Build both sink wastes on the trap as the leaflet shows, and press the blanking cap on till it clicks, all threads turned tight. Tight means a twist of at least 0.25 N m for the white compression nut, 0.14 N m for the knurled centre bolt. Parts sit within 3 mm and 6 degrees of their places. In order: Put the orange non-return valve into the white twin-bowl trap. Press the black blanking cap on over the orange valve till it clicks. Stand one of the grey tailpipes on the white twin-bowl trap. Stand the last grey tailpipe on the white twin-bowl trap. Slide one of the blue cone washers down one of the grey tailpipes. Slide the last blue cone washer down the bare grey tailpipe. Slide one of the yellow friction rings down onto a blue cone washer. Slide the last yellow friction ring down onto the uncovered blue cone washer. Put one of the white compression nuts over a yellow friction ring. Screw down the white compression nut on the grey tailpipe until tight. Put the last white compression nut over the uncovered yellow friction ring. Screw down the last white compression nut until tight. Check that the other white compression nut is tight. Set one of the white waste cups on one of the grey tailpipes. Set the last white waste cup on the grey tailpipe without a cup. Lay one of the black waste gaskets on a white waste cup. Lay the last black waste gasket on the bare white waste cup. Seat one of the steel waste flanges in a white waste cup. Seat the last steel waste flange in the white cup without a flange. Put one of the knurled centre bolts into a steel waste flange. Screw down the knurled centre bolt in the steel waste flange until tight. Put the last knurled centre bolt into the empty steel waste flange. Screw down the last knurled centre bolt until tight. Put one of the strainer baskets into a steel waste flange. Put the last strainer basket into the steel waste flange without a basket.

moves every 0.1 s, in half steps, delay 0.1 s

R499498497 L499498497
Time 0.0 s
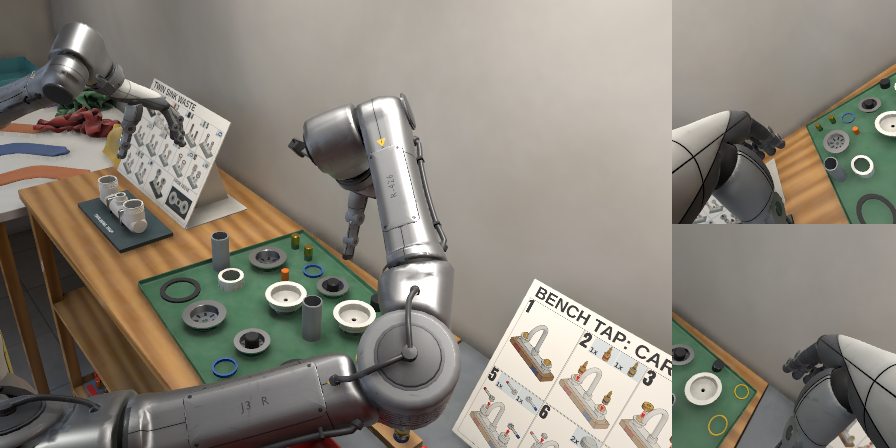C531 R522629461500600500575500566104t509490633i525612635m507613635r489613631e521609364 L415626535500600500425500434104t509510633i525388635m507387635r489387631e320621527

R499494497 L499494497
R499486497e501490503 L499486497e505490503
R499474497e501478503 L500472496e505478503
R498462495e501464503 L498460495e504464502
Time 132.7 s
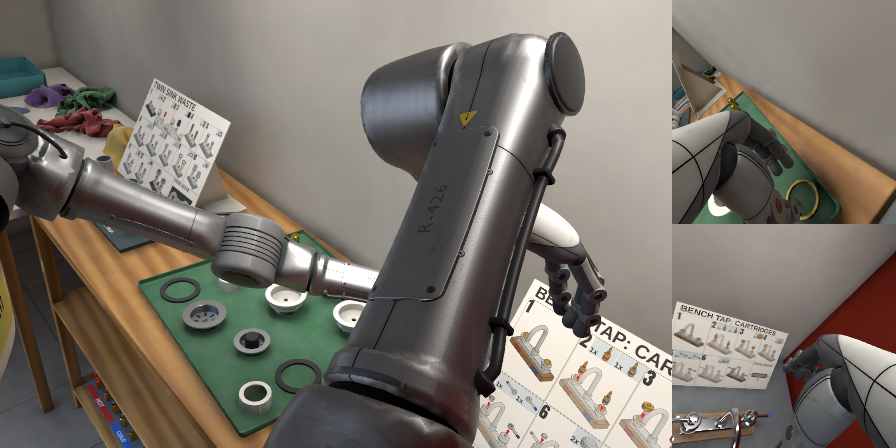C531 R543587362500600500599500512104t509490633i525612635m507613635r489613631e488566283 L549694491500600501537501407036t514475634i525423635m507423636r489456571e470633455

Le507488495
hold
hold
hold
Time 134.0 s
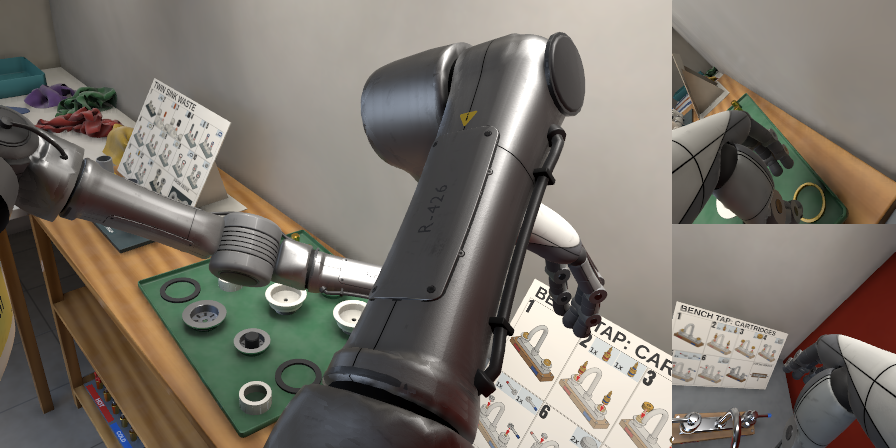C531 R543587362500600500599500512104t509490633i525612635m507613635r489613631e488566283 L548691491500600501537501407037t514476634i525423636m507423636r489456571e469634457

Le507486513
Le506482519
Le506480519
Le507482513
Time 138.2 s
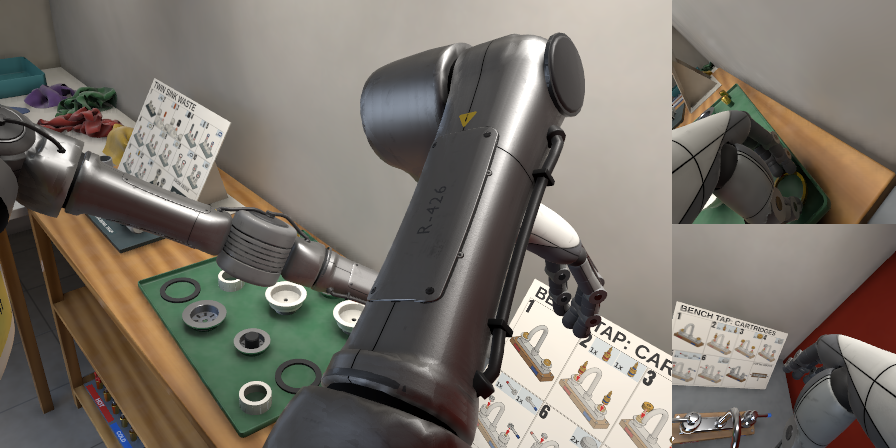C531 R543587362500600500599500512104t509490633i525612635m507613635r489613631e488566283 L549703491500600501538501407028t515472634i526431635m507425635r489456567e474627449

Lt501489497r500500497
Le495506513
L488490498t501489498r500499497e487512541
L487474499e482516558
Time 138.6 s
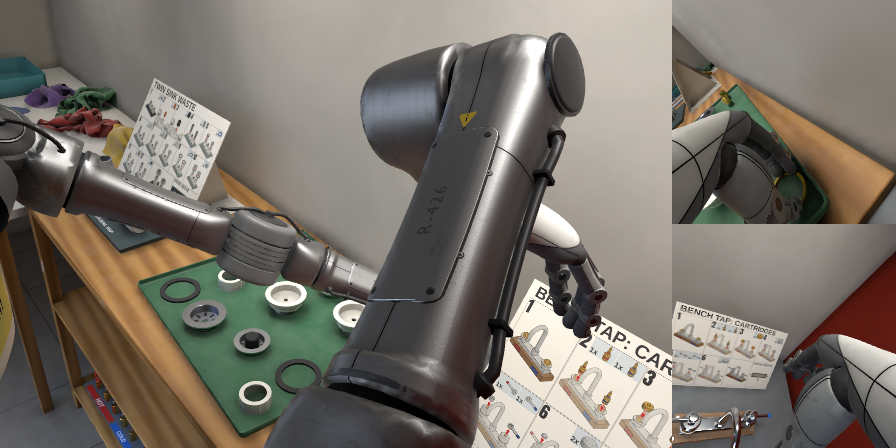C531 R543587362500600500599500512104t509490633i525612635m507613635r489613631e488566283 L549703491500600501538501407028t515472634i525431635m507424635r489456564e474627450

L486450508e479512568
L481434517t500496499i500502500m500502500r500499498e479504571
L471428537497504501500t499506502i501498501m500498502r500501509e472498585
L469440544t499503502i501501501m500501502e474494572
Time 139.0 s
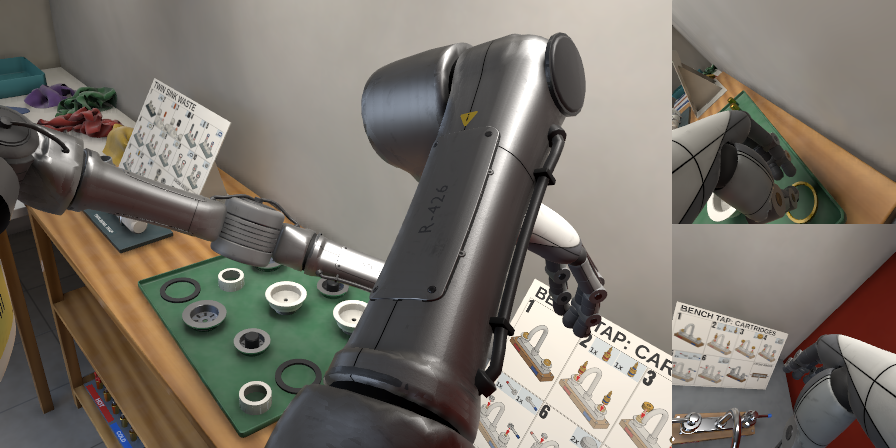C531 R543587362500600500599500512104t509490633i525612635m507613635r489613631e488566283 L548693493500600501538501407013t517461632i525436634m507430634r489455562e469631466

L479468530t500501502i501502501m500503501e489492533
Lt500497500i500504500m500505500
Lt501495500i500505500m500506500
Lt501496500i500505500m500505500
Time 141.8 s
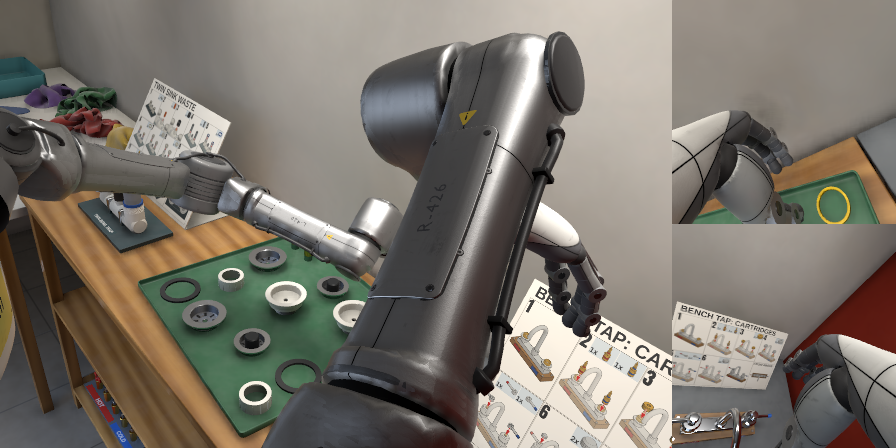C531 R543587362500600500599500512104t509490633i525612635m507613635r489613631e488566283 L545684496500600500434500425043t514479634i526420636m507420636r489456571e443629505

L499498497499538497500
L499498497501538498500
L497500496500536500500
L497500496498536499500
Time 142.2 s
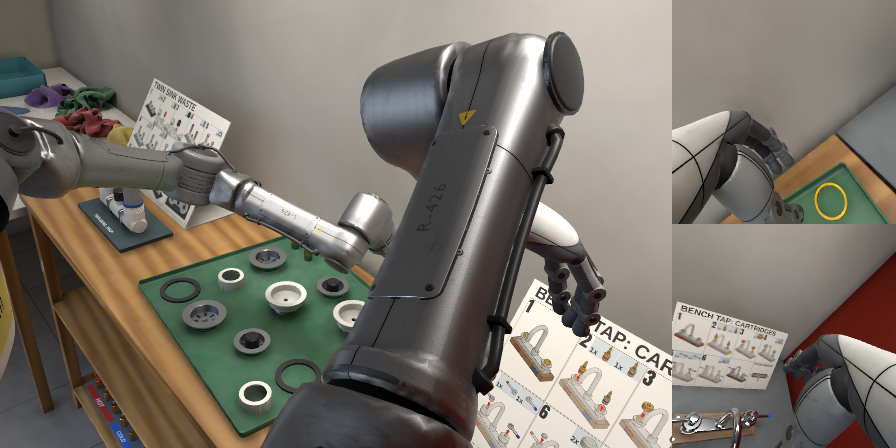C531 R543587362500600500599500512104t509490633i525612635m507613635r489613631e488566283 L545684495500600501416501446043t514479634i526420636m507420636r489456571e438627509

L497500496498536499500e491482516
L499498497498536499500
L500498496498538499500
L498498495498538499500
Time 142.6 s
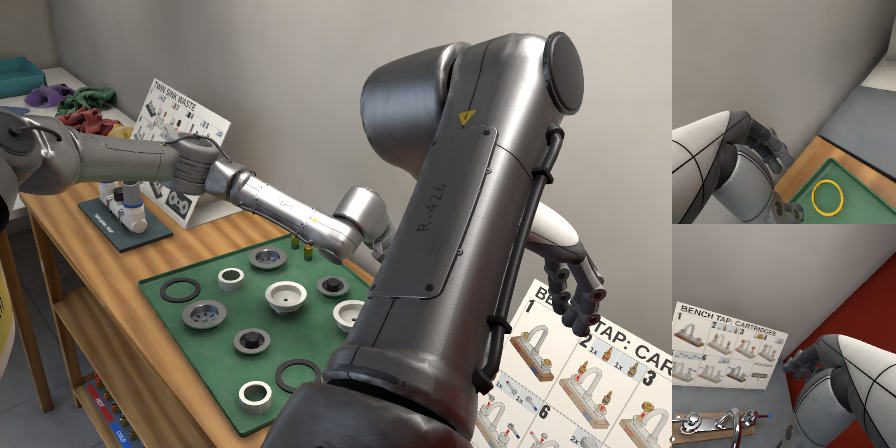C531 R543587362500600500599500512104t509490633i525612635m507613635r489613631e488566283 L545685495500600500405500470043t514479634i526420636m507420636r489456571e436624513

L498498495500536500500
L497498496500536500500
L498500495498536499500
L498500495498536499500
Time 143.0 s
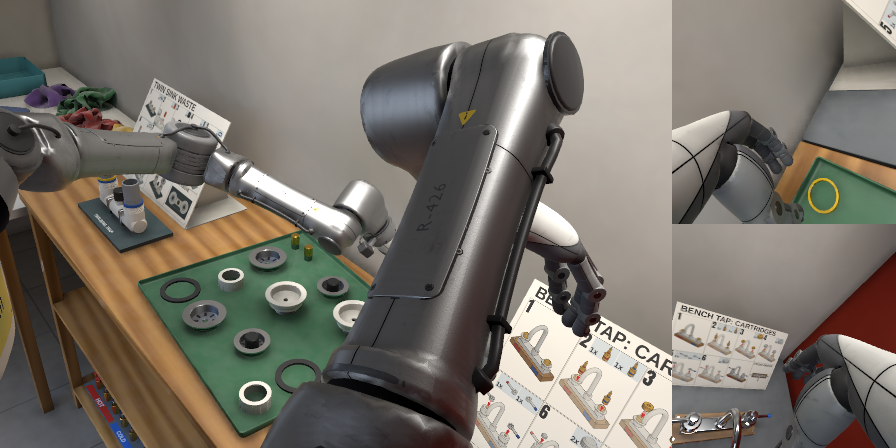C531 R543587363500600500599500512104t509490633i525612635m507613635r489613631e488566283 L545685494500600500400500497043t514479634i526420636m507420636r489456571e435620516

L498500495500536500500
L498500495500538500500
L501500494500538500500
L498502495500536500500
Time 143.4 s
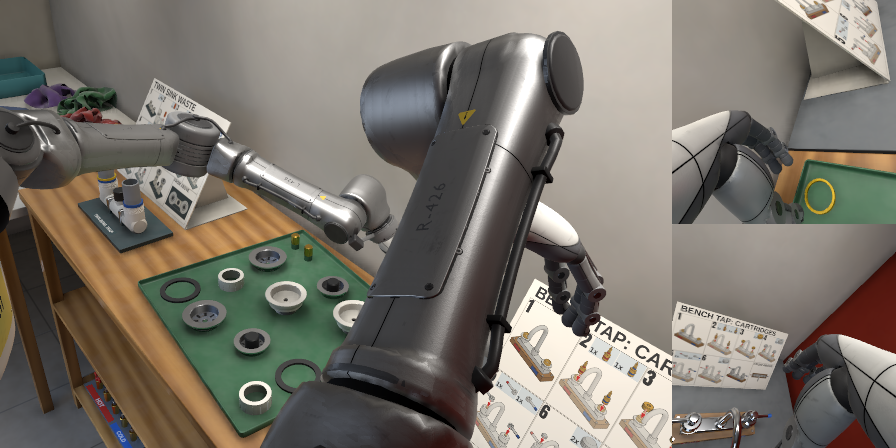C531 R543587363500600500599500512104t509490633i525612635m507613635r489613631e488566283 L546686493500600500403500524043t514479634i526420636m507420636r489456571e436616517

L498500495500536500500
L498500495500536500500
L499498493500538500500e531492481
L499500493500538500500
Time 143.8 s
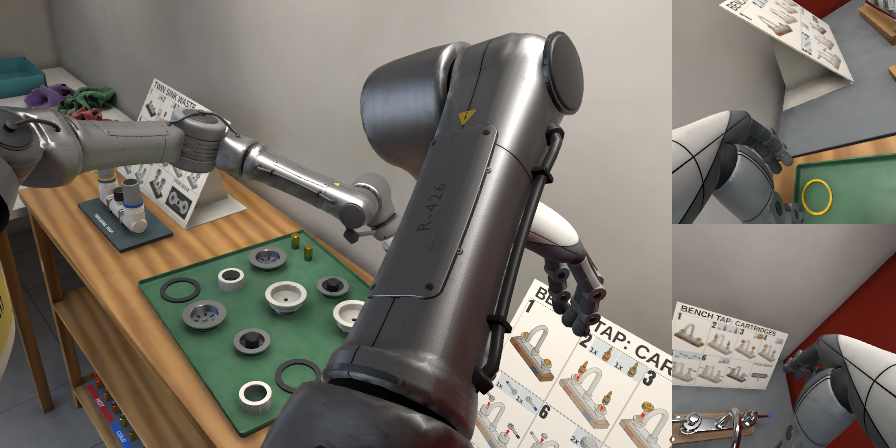C531 R543587363500600500599500512104t509490633i525612635m507613635r489613631e488566283 L546687493501600500412501548043t514479634i526420636m507420636r489456571e439613515

L499500493500538500500
L499500493500536500500
L498502492500536500500
L498502492500532500500
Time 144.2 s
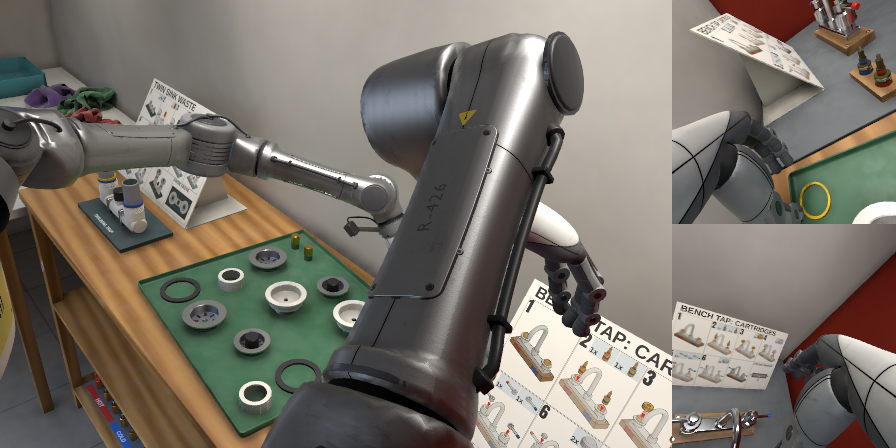C531 R543587363500600500599500512104t509490633i525612635m507613635r489613631e488566283 L546687491501600499429501570043t514479634i526420636m507420636r489456571e444613511

L498504492500528500500
L499508493500520500500
L498514495501512503500
L497512496
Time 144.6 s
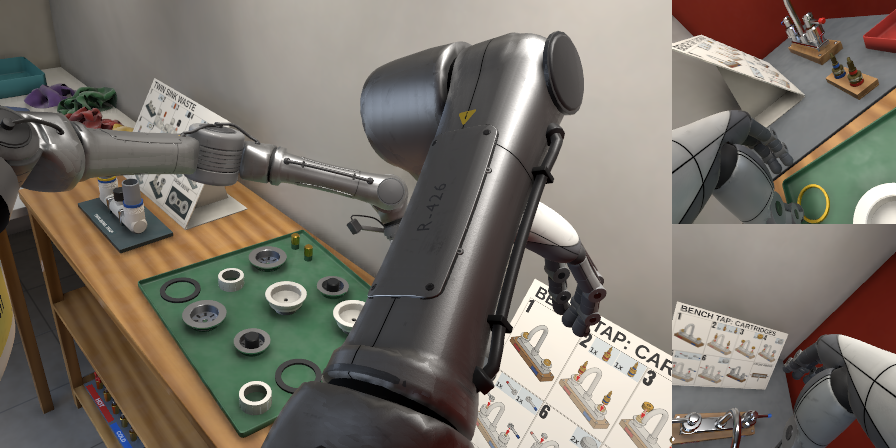C531 R543587363500600500599500512104t509490633i525612635m507613635r489613631e488566283 L547689490501600499442502582043t514479634i526420636m507420636r489456571e449616506

hold
hold
L496496500501500498500
hold
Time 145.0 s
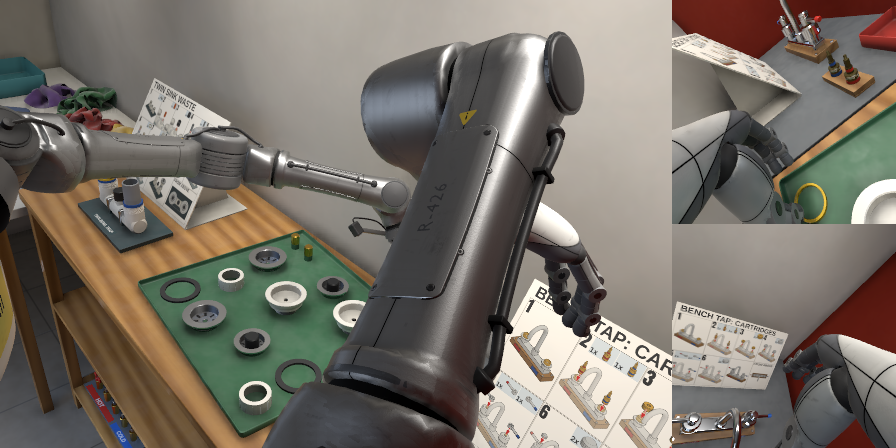C531 R543587362500600500599500512104t509490633i525612635m507613635r489613631e488566283 L547691490500600499443501582043t514479634i526420636m507420636r489456571e451616504

L496498498
hold
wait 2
L500496496
hold
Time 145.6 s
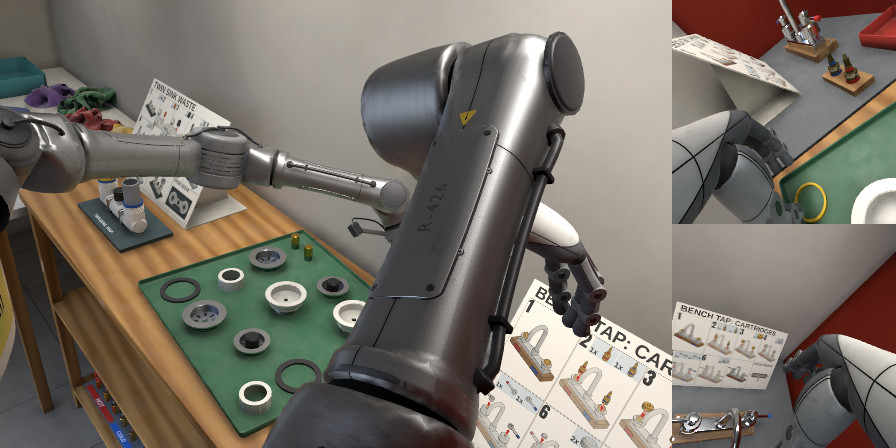C531 R543587362500600500599500512104t509490633i525612635m507613635r489613631e488566283 L547691490501600499443501582043t514479634i526420636m507420636r489456571e451616505

hold
hold
hold
Le506522485
Le503540479
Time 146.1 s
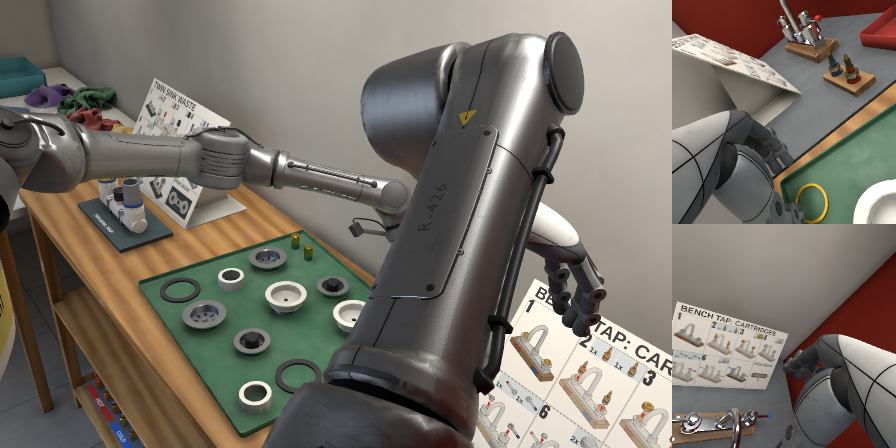C531 R543587362500600500599500512104t509490633i525612635m507613635r489613631e488566283 L547691490501600499443501582043t514479634i526420636m507420636r489456571e451616504

Le504550472
Le507546470
Le509544466
Le512542461
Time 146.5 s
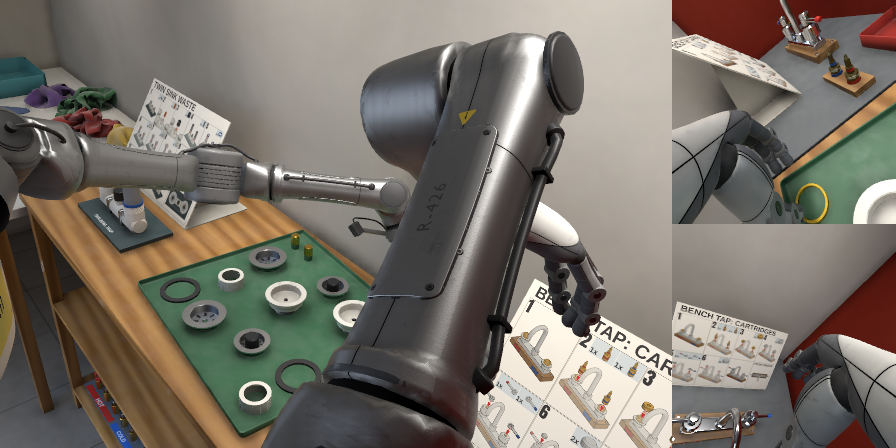C531 R543587362500600500599500512104t509490633i525612635m507613635r489613631e488566283 L547691490501600499443501582043t514479634i526420636m507420636r489456571e450625501

Le514540458
Le519536453
hold
Le516506479
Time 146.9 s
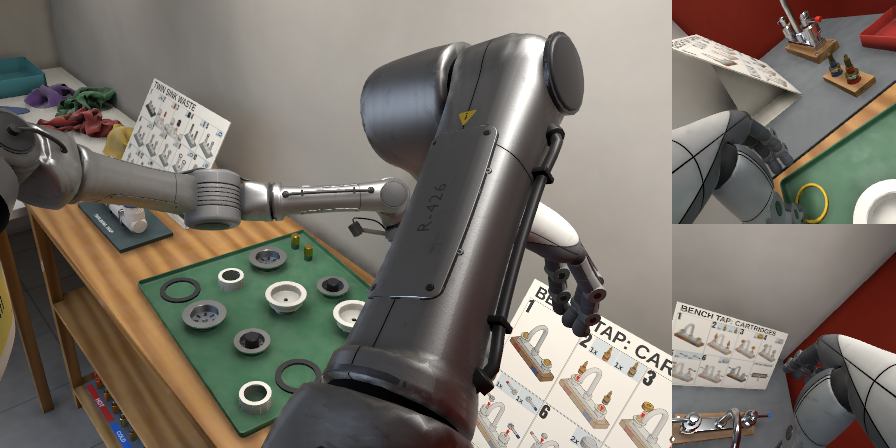C531 R543587362500600500599500512104t509490633i525612635m507613635r489613631e488566283 L547691490501600499443502582043t514479634i526420636m507420636r489456571e450635494

L498496499
hold
hold
L496508498t501497500i500503500m500503500
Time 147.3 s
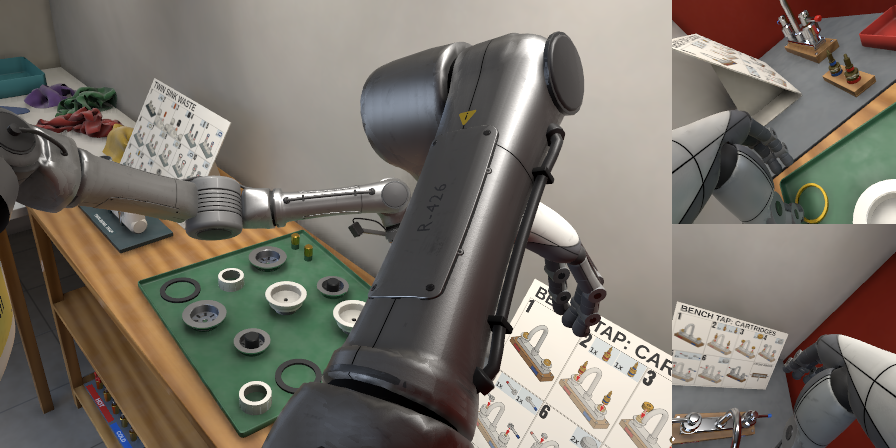C531 R543587362500600500599500512104t509490633i525612635m507613635r489613631e488566283 L547691490501600499443501582043t514479634i526420636m507420636r489456571e450636492

L496520500t501495499i500502499m500502499
L496532500t501490499i499504500m500504499r500500498
L496538500t500499500i500501500m500501500r500501500
L496538498t500498500i500502500m500502500r500500499
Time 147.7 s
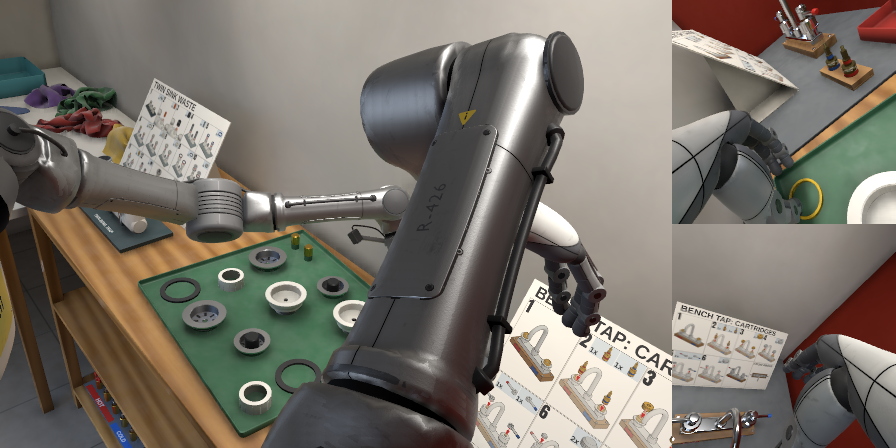C531 R543587362500600500599500512104t509490633i525612635m507613635r489613631e488566283 L547696490501600499443501582033t515472634i525423635m507423635r489456570e451637491

L496532498t499504501i501500500m500500501r500500501
L495522497
L495514497r500500501
L496506498t500501500
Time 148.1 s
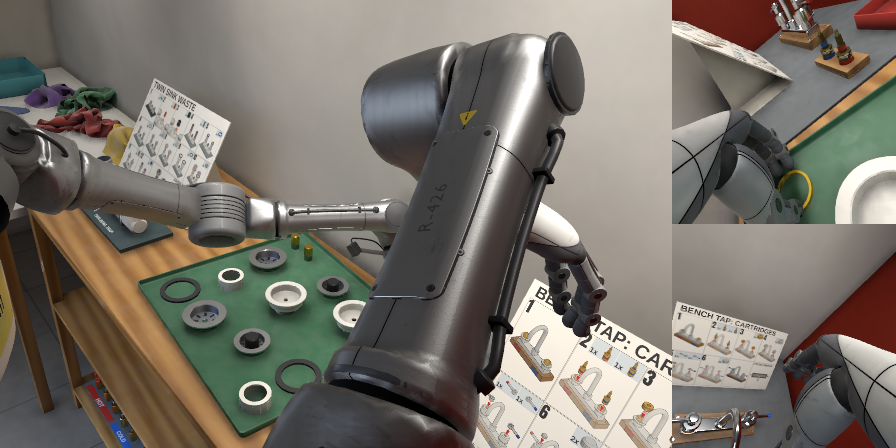C531 R543587362500600500599500512104t509490633i525612635m507613635r489613631e488566283 L547703490500600499443501582036t514475634i526423635m507423636r489456571e453637488

Li499500500
hold
L496500498t500498500i500502500m500503500
Lt501495500i500505500m500506500
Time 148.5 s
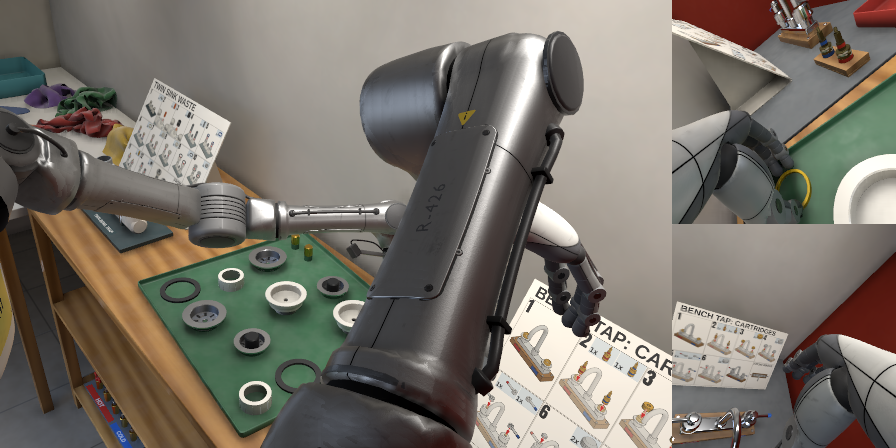C531 R543587362500600500599500512104t509490633i525612635m507613635r489613631e488566283 L547703490501600499443501582036t514475634i525423635m507423636r489457571e453637488

hold
Lt501495500i500505500m500503500
Lt500499500i500505500m500501499
Li500505500
